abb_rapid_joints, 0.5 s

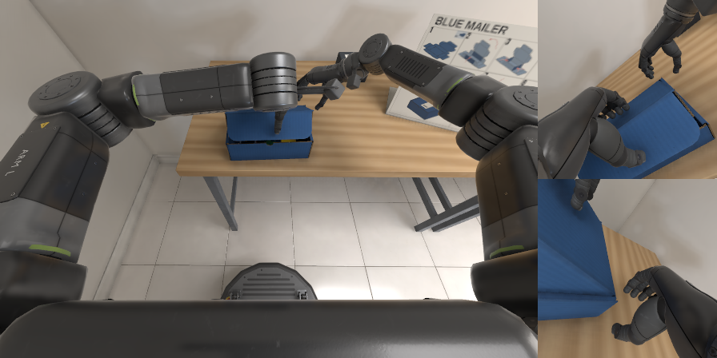R joints 90 31 -94 56 129 -48 -53, 652 -136 945, 10 19 -98, 46 86 21, 53, tips 15 13 124, 21 81 125, 4 81 125, -13 82 121, -27 84 110. L joints 91 16 -82 107 42 -96 85, 500 -24 1013, 19 0 -98, -98 0 -19, 71, tips 15 -4 125, 21 -90 125, 4 -90 125, -13 -90 122, -27 -89 109. Torso joints 279. Base. Head 0 55. Camera 90 -1 1355, 53 0 -85, 0 -100 0
T_ROB_R: MoveAbsJ [90.5,31.4,-93.9,56.1,128.7,-48.4,-53.5], vmax, fine, tool0;
T_ROB_R: g_MoveTo 53.2;
T_ROB_R: Set_thumb [14.8,12.8,124.4];
T_ROB_R: Set_index [20.9,80.9,125.4];
T_ROB_R: Set_middle [4.2,81.1,125.1];
T_ROB_R: Set_ring [-12.7,81.8,121.4];
T_ROB_R: Set_little [-27.1,83.7,109.7];
T_ROB_L: MoveAbsJ [90.7,15.6,-82.4,107.1,41.7,-95.9,85.2], vmax, fine, tool0;
T_ROB_L: g_MoveTo 71.1;
T_ROB_L: Set_thumb [14.9,-3.8,124.6];
T_ROB_L: Set_index [20.7,-89.8,125.5];
T_ROB_L: Set_middle [4.1,-89.9,125.4];
T_ROB_L: Set_ring [-12.9,-90.0,121.6];
T_ROB_L: Set_little [-26.5,-88.6,109.3];
Set_torso [279.0];
Set_base [0.0,0.0,0.0];
Set_head [-0.1,55.0];

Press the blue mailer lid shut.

T_ROB_R: MoveAbsJ [86.7,30.7,-93.3,58.4,127.3,-45.4,-54.4], vmax, fine, tool0;
T_ROB_R: g_MoveTo 53.6;
T_ROB_R: Set_thumb [14.9,12.8,124.3];
T_ROB_R: Set_middle [4.3,80.8,125.1];
T_ROB_R: Set_ring [-12.7,81.6,121.4];
T_ROB_L: MoveAbsJ [89.7,15.1,-85.4,109.3,34.8,-96.9,89.3], vmax, fine, tool0;
T_ROB_L: g_MoveTo 63.3;
T_ROB_L: Set_thumb [14.9,-11.0,124.5];
T_ROB_L: Set_index [20.7,-85.6,125.5];
T_ROB_L: Set_middle [4.1,-87.7,125.4];
T_ROB_L: Set_ring [-12.9,-87.9,121.6];
T_ROB_L: Set_little [-27.5,-89.4,108.8];
Set_base [0.2,0.0,0.0];
